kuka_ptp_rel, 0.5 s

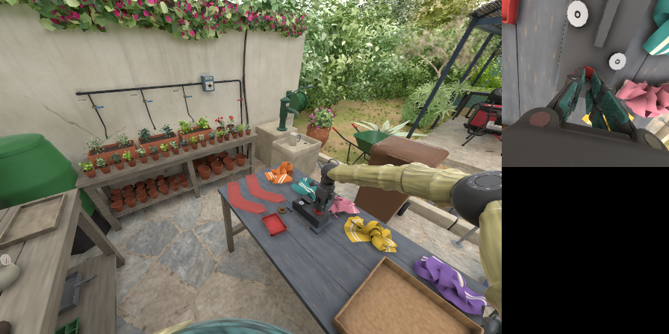R joints 103 -3 48 66 123 59 -18, 851 154 122, 0 0 -100, 96 -29 0, 13. Torso joints 744. Base. Camera 120 55 812, 65 51 -56, 62 -78 0

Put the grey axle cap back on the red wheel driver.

PTP_REL {A1 0.07, A2 0.02, A3 -0.03, A4 0.14, A5 -0.09, A6 -0.16, A7 0.08}
GRIP(32.6)
